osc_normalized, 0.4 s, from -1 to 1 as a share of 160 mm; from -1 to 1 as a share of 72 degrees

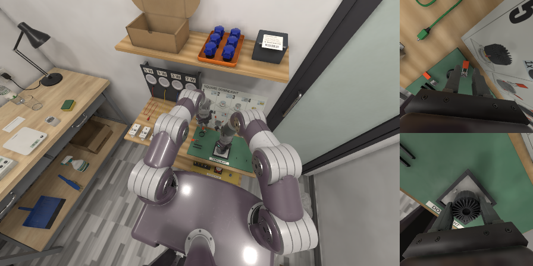R 434 6 893, 0 0 -100, 86 -52 0, 59. L 562 176 910, 0 0 -100, 69 -72 0, 29. Base. Camera 9 22 1763, 49 16 -86, 31 -95 0

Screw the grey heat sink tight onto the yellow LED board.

[0.000, 0.000, 0.000, 0.000, 0.000, -0.003, -0.49, 0.000, 0.000, 0.000, 0.000, 0.000, 0.000, 0.37, 0.000, 0.000, 0.000]
